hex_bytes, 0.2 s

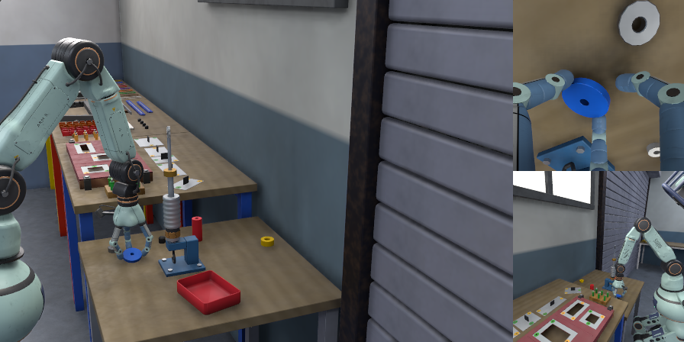R -372 732 1581, 0 100 -1, 62 1 79, 55, tips 0 -38 147, 26 14 145, -33 20 147. Base. Camera 753, 0 29 96, 100 0 0

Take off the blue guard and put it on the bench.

80180084C7F780A810B898007D780A8008008007DC83C813800800800
